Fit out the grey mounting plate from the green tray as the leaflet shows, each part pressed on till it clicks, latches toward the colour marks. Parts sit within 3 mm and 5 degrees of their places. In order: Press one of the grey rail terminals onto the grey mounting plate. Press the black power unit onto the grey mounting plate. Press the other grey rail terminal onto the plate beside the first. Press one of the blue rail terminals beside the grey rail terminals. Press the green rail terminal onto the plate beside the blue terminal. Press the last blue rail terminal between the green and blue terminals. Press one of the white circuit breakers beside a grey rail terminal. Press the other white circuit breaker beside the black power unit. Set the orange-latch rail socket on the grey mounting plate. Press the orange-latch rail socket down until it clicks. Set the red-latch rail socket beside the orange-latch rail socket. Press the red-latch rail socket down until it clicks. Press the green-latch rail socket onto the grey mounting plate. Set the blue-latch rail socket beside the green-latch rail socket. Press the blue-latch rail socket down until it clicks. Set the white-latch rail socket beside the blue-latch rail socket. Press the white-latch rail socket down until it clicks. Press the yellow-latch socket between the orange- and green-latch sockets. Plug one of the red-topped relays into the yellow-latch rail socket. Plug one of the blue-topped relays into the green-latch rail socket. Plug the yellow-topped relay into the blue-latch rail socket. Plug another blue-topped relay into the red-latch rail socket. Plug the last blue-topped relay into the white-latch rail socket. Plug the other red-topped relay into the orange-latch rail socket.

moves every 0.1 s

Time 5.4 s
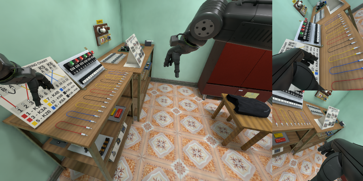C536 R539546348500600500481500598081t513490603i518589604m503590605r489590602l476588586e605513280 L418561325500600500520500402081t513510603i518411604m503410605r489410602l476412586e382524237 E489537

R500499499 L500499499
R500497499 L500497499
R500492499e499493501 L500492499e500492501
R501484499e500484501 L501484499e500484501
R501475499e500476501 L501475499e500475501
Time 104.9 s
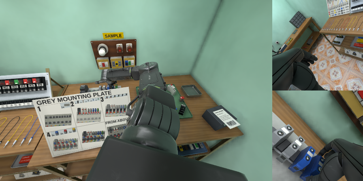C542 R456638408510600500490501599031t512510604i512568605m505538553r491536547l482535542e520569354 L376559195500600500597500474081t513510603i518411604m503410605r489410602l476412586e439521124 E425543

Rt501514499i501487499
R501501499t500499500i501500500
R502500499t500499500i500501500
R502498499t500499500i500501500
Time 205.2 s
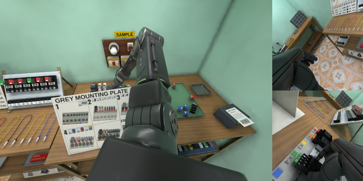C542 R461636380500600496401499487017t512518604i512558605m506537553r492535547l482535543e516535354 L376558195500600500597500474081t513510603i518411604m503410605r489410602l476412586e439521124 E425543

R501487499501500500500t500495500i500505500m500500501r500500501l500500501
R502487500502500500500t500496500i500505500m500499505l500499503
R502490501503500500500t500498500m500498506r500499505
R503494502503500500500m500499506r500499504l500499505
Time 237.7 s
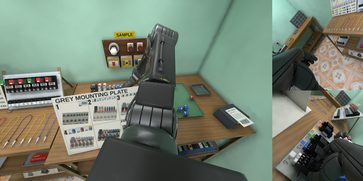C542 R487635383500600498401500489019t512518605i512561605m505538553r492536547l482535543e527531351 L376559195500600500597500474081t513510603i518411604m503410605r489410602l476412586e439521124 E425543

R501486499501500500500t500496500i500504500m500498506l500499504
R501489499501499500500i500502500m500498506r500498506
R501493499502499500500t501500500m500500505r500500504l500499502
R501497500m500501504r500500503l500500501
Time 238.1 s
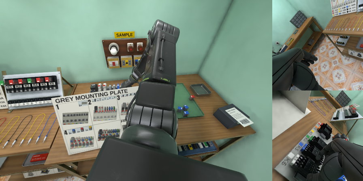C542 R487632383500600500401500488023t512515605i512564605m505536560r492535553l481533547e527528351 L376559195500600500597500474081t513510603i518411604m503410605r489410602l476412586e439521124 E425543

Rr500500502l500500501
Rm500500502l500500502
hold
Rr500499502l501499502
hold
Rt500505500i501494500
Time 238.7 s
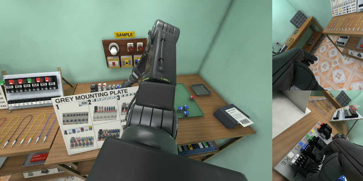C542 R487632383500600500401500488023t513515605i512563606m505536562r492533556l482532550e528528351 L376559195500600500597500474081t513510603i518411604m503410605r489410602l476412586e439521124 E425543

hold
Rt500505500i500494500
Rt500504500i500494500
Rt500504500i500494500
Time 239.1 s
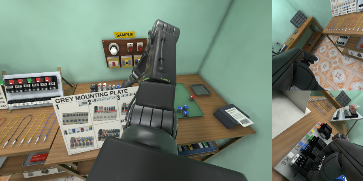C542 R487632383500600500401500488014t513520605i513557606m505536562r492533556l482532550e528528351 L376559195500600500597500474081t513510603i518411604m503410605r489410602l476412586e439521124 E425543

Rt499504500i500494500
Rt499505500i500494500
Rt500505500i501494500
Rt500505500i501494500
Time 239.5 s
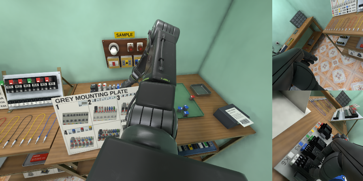C542 R487632383500600500401500488004t512526605i513548606m505536562r492533556l482532550e528528351 L376559195500600500597500474081t513510603i518411604m503410605r489410602l476412586e439521124 E425543

Rt500505500i501494500
Rt500505500i500494499
Rt500505500i500496499
R501500498t500505500
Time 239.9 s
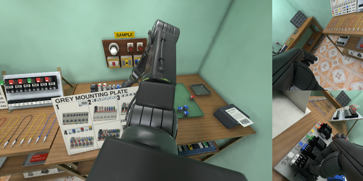C542 R487632383500600500401500488000t513532605i514543605m505536562r492533556l482532550e528528351 L376559195500600500597500474081t513510603i518411604m503410605r489410602l476412586e439521124 E425543

R501501497t500506500i500499500
R501503497t501505498i501495498r500500499
R501505498t501509496i502490496m500500498r500500498l500501498
R501506499t501505498i501494498m500500497r500500497l500500498
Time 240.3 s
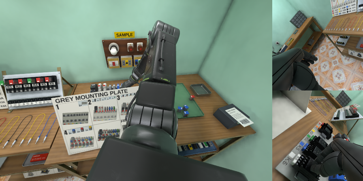C542 R487634383500600500401500488000t513534604i515542605m505537561r492533554l482533549e528529351 L376559195500600500597500474081t513510603i518411604m503410605r489410602l476412586e439521124 E425543

R501507499
R501507499m500500497r500500498l500501498
R501509499t501508498i501493498r500501498
R500511499t501511496i501491496m500500497r500500498l501501498
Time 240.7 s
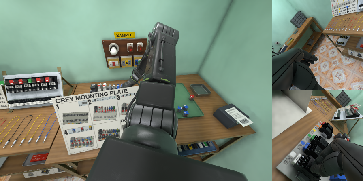C542 R487635383500600500401500488000t513533605i514540605m505537558r492534552l482534546e528530352 L376559195500600500597500474081t513510603i518411604m503410605r489410602l476412586e438521125 E425543

R500512500r500500498l500501498
R500514500t500505499i500501500r500501499l500500499
R500501501t500506499i500499500m500500502r500501501l500499501
Rt502512497i502492497m500500501r500501500l500500501
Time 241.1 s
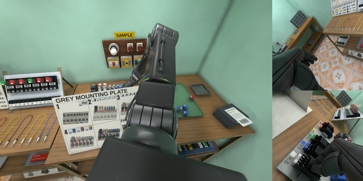C542 R487635384500600501401500488000t511534605i514543605m505536557r492535551l482534545e527531353 L376559195500600500597500474081t513510603i518411604m503410605r489410602l476412586e438521125 E425543

Ri502490496m500501498r500501498l500501499
Rm500500497l500501498
Rt500509497i500492497m500500498
Rt501511496i501491496m500500499
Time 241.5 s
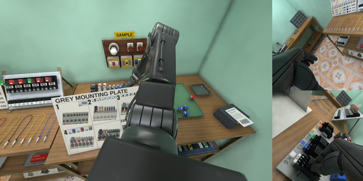C542 R487635383500600500401500488000t512534605i515542605m505537555r492535549l482535544e528530351 L376559195500600500597500474081t513510603i518411604m503410605r489410602l476412586e438521124 E425543

Ri501491497m500501499r499500499l500500499
Rt501505498i501496498m500501500r499500500l501500500
Rm500500502r500500501l500500501
Rr500500502l500499502
R501498499t500504498i500497499m500499502l500500501
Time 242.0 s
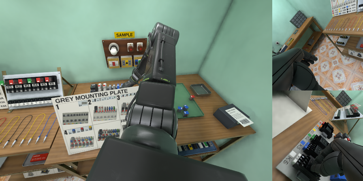C542 R487635383500600500401500488000t512534605i515543605m505537556r492535550l482534545e528530351 L376559195500600500597500474081t513510603i518411604m503410605r489410602l476412586e439521124 E425543

R501492499t500495500i499506501m500499503r500499502l500500501
R503484498499501500500t500483500i498518501m500500505r500498503l500500502
R507475496497503500500t500478500i498522500m500500505r500500502l501499505
R515470493494508500500t500483500r500500502
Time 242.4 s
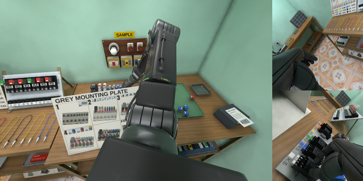C542 R488631382500600499401500489014t512521605i513557606m505537561r492534552l482534548e528527350 L376559195500600500597500474081t513510603i518411604m503410605r489410602l476412586e439521124 E425543

R527470488490516500500r500500502
R539474483486523500500
R548479480484528501500r500500502
R554484477483532503500
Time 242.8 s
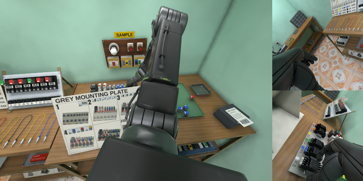C542 R498623378498599487401500510026t512512605i512566605m505537562r492534555l482533550e530518345 L376559195500600500597500474081t513510603i518411604m503410605r489410602l476412586e439521124 E425543

R558489475485534504500t500501500r500500501
R561493473488535504500
R563497471491536503500
R563498470495537502500
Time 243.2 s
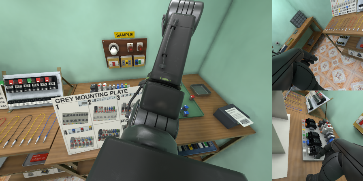C542 R516620369486596475412499547026t512513605i512566605m505537562r492534555l482533550e538513340 L376559195500600500597500474081t513510603i518411604m503410605r489410602l476412586e438521124 E425543

R563500470499538499500
R562502469503537496500e531488473
R560504469506536492500e527489475
R558507469507535489500e513492485
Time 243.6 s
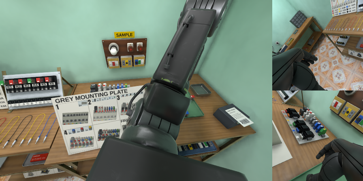C542 R535620361479597485439499579026t512513605i512566605m505537562r492534555l482533550e548509332 L376559195500600500597500474081t513510603i518411604m503410605r489410602l476412586e438521124 E425543

R556510470507534486500e502498497
R552515473506532484500e499506505
R546521477505528483500
R537526482503522485500
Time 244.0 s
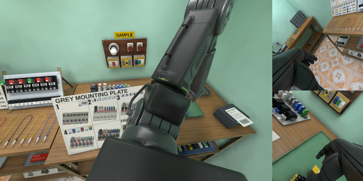C542 R553624352490600498471499596026t512513605i512566605m505537562r492534555l482533550e550510331 L376559195500600500597500474081t513510603i518411604m503410605r489410602l476412586e438521124 E425543

R524528488502514489500
R513525493
R505517498
hold
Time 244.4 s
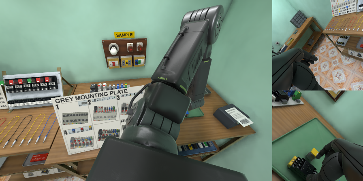C542 R559632349499600500483500599026t512513605i512566605m505537562r492534555l482533550e551518336 L376559195500600500597500474081t513510603i518411604m503410605r489410602l476412586e438521124 E425543

R500503500500500499500
hold
hold
R499505499t500501500i500498500
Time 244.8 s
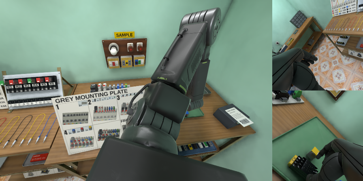C542 R559633349500600500484500599026t512513605i512566605m505537562r492534555l482533550e551519337 L376559195500600500597500474081t513510603i518411604m503410605r489410602l476412586e438521124 E425543

R498511498t501504500i501496500l500500499
R498515499t500501500i500498500
R499515499e496519512
R500513500t500499500e492518513
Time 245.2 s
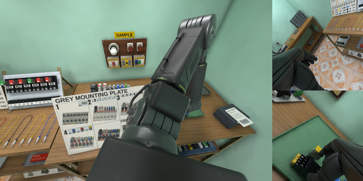C542 R558637349500600500483500599023t512515605i513563605m505537562r492534556l482533550e550523339 L376559195500600500597500474081t513510603i518411604m503410605r489410602l476412586e438521124 E425543

R501510499e491516512
R501507499l500500501
hold
hold
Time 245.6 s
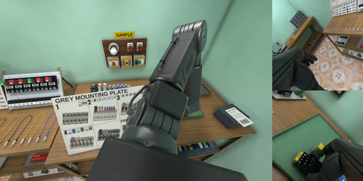C542 R559640349500600500483500599023t512515605i513564605m505537562r492534556l482533550e548527342 L376559195500600500597500474081t513510603i518411604m503410605r489410602l476412586e438521124 E425543

hold
hold
Rt500505500i500495500
hold
Rt500505500i500495500
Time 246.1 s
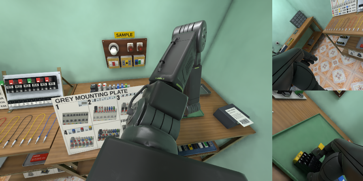C542 R559640349500600500483500599018t513518605i513560605m505537562r492534556l482533550e548527342 L376559195500600500597500474081t513510603i518411604m503410605r489410602l476412586e438521124 E425543

Rt500505500i500494500
Rt500505500i500496500
Rt501510497i502489497r500500499l500500499
Rt502520493i503479492m500500497r500500497l500500498
Rt503529488i505471487
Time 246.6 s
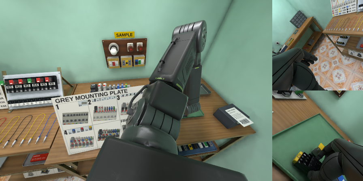C542 R559640349500600500483500599014t513520604i513557605m505537561r492534555l482533549e548527342 L376559195500600500597500474081t513510603i518411604m503410605r489410602l476412586e438521124 E425543

R500497500t503529489i504473488l501500498
R500491500t503529489m500500497r500500498l501501498
R500484499i504473488r500500498
R501476499m500500497r500500498l500500498
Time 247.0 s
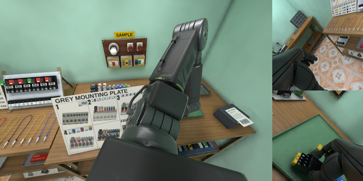C542 R558638349500600500483500599013t511521604i516557605m506537557r492534552l482534547e548524341 L376559195500600500597500474081t513510603i518411604m503410605r489410602l476412586e438521124 E425543

R500468499
R501461499t506529489m500500497r500500498l500500498
R501457499
R501456499e483459481
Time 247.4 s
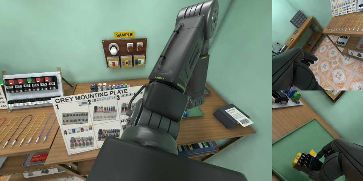C542 R559628349500600500484500599013t511521604i515556605m506537555r492534550l482534545e546513336 L376559195500600500597500474081t513510603i518411604m503410605r489410602l476412586e438521124 E425543

R500458500t506529489m500501499r500501498l500501498e475466488
R500462500e469473494
R500471500e473482497
Re483490499
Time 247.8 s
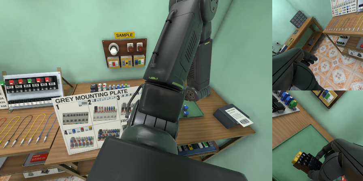C542 R559614349501600500484500599014t513521604i515556605m506538553r492535548l482535543e538503332 L376559195500600500597500474081t513510603i518411604m503410605r489410602l476412586e438521124 E425543

R500492499m500500499r499501499
hold
R501499499
hold
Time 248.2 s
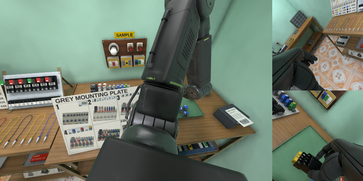C542 R558612349500600500483500599014t514521604i515556605m506538552r491535547l482535543e536502332 L376559195500600500597500474081t513510603i518411604m503410605r489410602l476412586e438521124 E425543

hold
hold
R501500500
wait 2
R501500500500499500500
R499501499500497500500
R495502498500492500500
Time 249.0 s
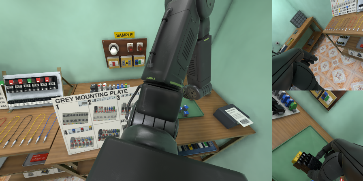C542 R558613349500600500482500598014t514521604i515556605m506538552r491535547l482535543e536502332 L376559195500600500597500474081t513510603i518411604m503410605r489410602l476412586e438521124 E425543

R491504497500487500500
R487506496500481500500e507504500
R484507495500475501500e509504500
R482508493500470501500e511505499
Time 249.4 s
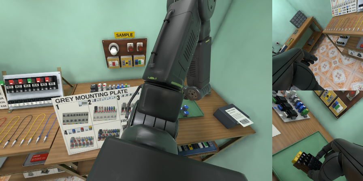C542 R554615348500600500461500592014t514521604i515556605m506538552r491536547l482535543e538503333 L376559195500600500597500474081t513510603i518411604m503410605r489410602l476412586e438521124 E425543

R482508492500465501500t505529488r500501500e510506501
R483508491500460500500e509507502
R484508491500456500500e507508503
R487508491500452500500e505510506
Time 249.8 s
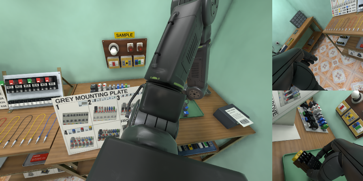C542 R548618345500600500425500566013t517521604i514557605m506538552r491536547l482535543e541505333 L376559195500600500597500474081t513510603i518411604m503410605r489410602l476412586e438521124 E425543

R490508492500447501500e501512509
R494507494500441500500e497514512
R499507498500434500500
R503506506500426500500t500528489
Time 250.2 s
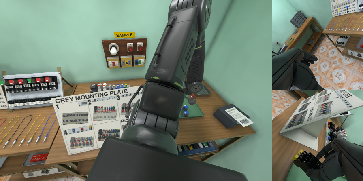C542 R546620344500600500401500515013t517521604i514557605m506538552r491536547l482535543e540509337 L376559195500600500597500474081t513510603i518411604m503410605r489410602l476412586e438521124 E425543

R506506518499416500500e472524527
R507504531499409500500e463525528
R505502544499406499500e457525527
R499499554500407499500e456520521
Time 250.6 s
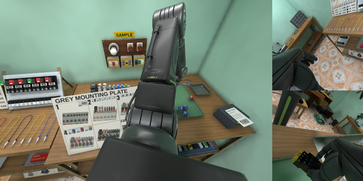C542 R548621354500600500442500419013t515521604i514557605m506538552r491536547l482535543e530517345 L376559195500600500597500474081t513510603i518411604m503410605r489410602l476412586e438521124 E425543

R490495562500408500500e456516516
R478492568500407500500e454510510
R464488575501403500500e450503505
R444483580501394500500e445493497
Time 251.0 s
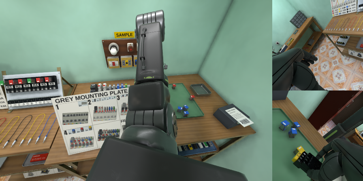C542 R541619376500600499542500409013t515521604i514557605m506538552r491536547l482535543e516521349 L376559195500600500597500474081t513510603i518411604m503410605r489410602l476412586e438521124 E425543

R422476581501384500500e439482488
R400471574501376500500e440470477
R384466558501372500500e446461467
R375464538502373500500e456456460
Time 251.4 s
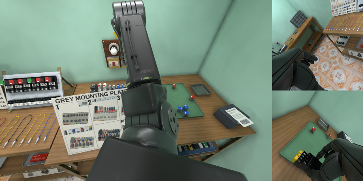C542 R511610400501600499598500521013t515521604i515557605m506538552r491536547l482535543e498514344 L376559195500600500597500474081t513510603i518411604m503410605r489410602l476412586e439521124 E425543

R380465515501382501500
R397470497500399501500e489463467
R417476486500415501500e506472478
R431480480499426501500e525479489
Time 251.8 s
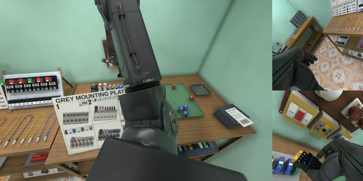C542 R481602402502600500533499594013t515521604i515557605m506538552r491536547l482535543e493502334 L377559195500600500597500474081t513510603i518411604m503410605r489410602l476412586e439521124 E425543

R435481474499425502500e537485497
R438481468499422502500e534490499
R446483464500423502500e525494500
R457486464500430502500e518498502
